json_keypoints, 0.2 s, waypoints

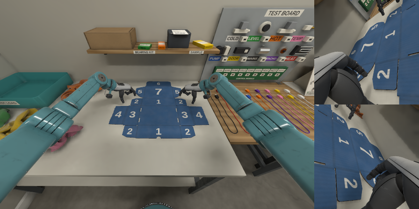R 714 -194 833, 11 9 -99, 64 75 14, 58, tips 15 -3 125, 16 95 125, 6 43 74. L 717 187 834, 11 -9 -99, -63 76 -14, 51, tips 16 -1 125, 16 -91 126, 6 -44 73. Base. Head 0 44. Camera 183 0 1286, 72 0 -69, 0 -100 0
{"right": {"points": [700.1, -204.5, 951.3, 688.9, -223.4, 827.1, 738.7, -165.0, 838.0], "thumb": [15.3, -3.3, 124.5], "index": [15.5, 95.0, 125.4], "middle": [6.2, 43.4, 74.0]}, "left": {"points": [703.1, 197.4, 952.6, 694.3, 214.2, 828.9, 739.3, 160.1, 838.8], "thumb": [15.5, -1.0, 125.4], "index": [15.5, -90.6, 126.1], "middle": [6.2, -43.6, 73.1]}, "base": [0.0, 0.0, 0.000], "head": [0.001, 0.768]}

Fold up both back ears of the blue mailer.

{"right": {"points": [700.1, -204.7, 949.8, 690.9, -221.0, 826.1, 736.5, -167.7, 836.0], "thumb": [15.3, 1.7, 124.5], "index": [15.5, 90.8, 125.3], "middle": [6.2, 43.4, 74.7]}, "left": {"points": [703.1, 197.4, 950.6, 694.1, 214.4, 826.8, 739.5, 159.8, 836.8], "thumb": [15.5, -1.0, 124.3], "index": [15.5, -91.1, 124.9], "middle": [6.2, -43.6, 74.8]}, "base": [0.0, 0.1, 0.000], "head": [0.002, 0.768]}
